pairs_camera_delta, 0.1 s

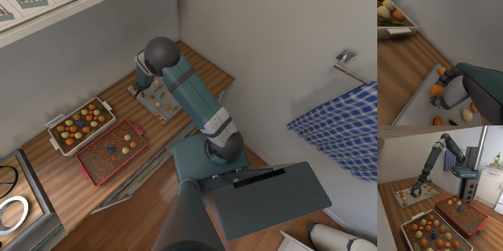R -331 -220 875, -2 36 93, -71 -66 24, 29, tips 15 25 124, 21 70 125, 4 69 125. Base. Camera 790, 0 -36 -93

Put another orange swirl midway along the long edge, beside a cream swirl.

position x=+0 y=-4 z=-10 rotation rx=+0.0 ry=+0.1 rz=+0.0 grip=-15 thumb thumb_x=+1 thumb_y=+17 thumb_z=-4 index index_x=+0 index_y=-11 index_z=-3 middle middle_x=+0 middle_y=-6 middle_z=-2 | base forward=+0 left=+0 turn_left=+0.0
